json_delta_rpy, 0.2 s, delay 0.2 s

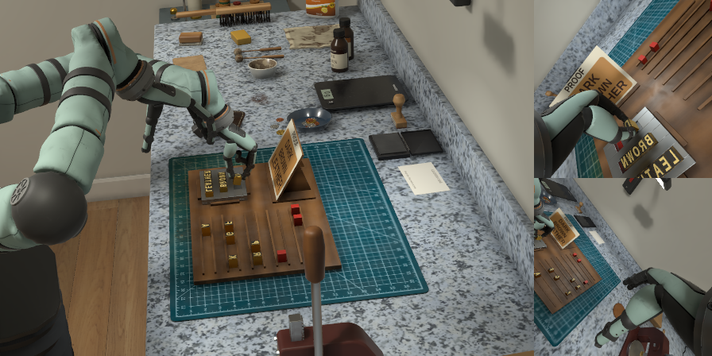R 419 -206 326, 0 0 -100, 100 0 0, 81, tips 13 -10 103, 18 89 104, 3 90 105. L 577 129 58, -20 4 -98, -96 16 21, 3, tips 13 -29 105, 13 -52 106, 5 -37 53. Base. Camera 260 -1457 952, 20 85 -49, 96 -27 -6

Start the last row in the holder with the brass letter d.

{"left": {"position": {"x": 1.6, "y": -1.1, "z": -2.1}, "rotation": {"roll": -0.2, "pitch": -0.3, "yaw": 0.3}, "grip": 0.00}}
